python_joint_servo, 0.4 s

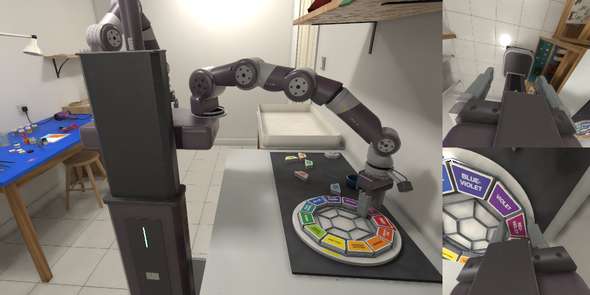R joints 111 77 11 41 0 52 -142, -137 -700 859, 1 1 -100, 51 -86 0, 46. L joints -22 13 24 118 0 25 22, 342 70 1023, 0 0 -100, 0 -100 0, 94. Torso joints 794. Base. Camera -817 -339 1342, 92 11 -38, 11 -99 -4
right.servo_j([1.941, 1.341, 0.187, 0.715, 0.007, 0.908, -2.475])
right.gripper.move(0.046)
left.servo_j([-0.389, 0.229, 0.423, 2.054, 0.003, 0.434, 0.386])
left.gripper.move(0.094)
torso.move(0.794)
base.move(0.000, 0.000, 0.000)

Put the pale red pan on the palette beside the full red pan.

right.servo_j([1.937, 1.241, 0.218, 0.789, 0.007, 0.902, -2.471])
left.servo_j([-0.388, 0.229, 0.424, 2.054, 0.004, 0.434, 0.385])
